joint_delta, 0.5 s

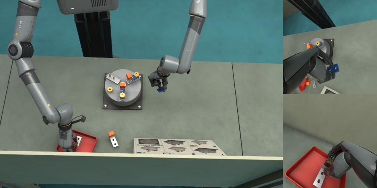R joints 42 33 -46 58 -152 46 -118, 685 -164 64, 6 18 -98, 93 -37 -1, 33, tips 17 22 124, 26 71 124, 6 72 125, -13 40 66. L joints 77 85 -105 100 -68 52 50, 484 306 202, 49 15 -86, 68 56 48, 10, tips 16 -28 123, 25 -63 125, 6 -45 63, -14 -43 56. Torso joints 881. Camera 1108 42 1641, -38 10 -92, 15 99 5

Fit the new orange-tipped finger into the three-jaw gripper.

R505523502550510537509501t500500500i500500500m500500500r500500501 L501503500503499500500490t503484496i499515495m500500500r500500500
